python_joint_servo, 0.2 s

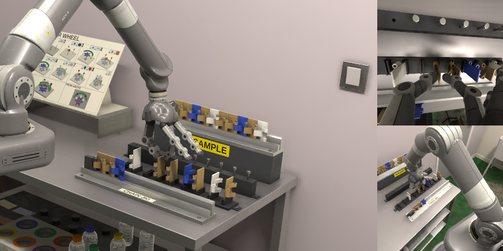R joints -21 43 -16 100 -9 44 74, 623 49 97, 3 -15 -99, 22 -96 16, 9, tips 0 -17 176, 30 125 157, 0 15 178, -30 123 158. Torso joints 864. Base. Camera -623 -1369 775, 66 69 -29, 74 -67 8
arm.servo_j([-0.372, 0.742, -0.271, 1.747, -0.163, 0.773, 1.283])
arm.gripper.move(0.009)
arm.move_thumb(0.000, -0.017, 0.176)
arm.move_index(0.030, 0.125, 0.157)
arm.move_middle(0.000, 0.015, 0.178)
arm.move_ring(-0.030, 0.123, 0.158)
torso.move(0.864)
base.move(0.000, 0.000, 0.000)

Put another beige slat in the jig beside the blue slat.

arm.servo_j([-0.372, 0.747, -0.270, 1.746, -0.161, 0.769, 1.285])
arm.gripper.move(0.001)
arm.move_thumb(0.000, -0.012, 0.176)
arm.move_middle(0.000, 0.010, 0.178)
arm.move_ring(-0.030, 0.124, 0.158)
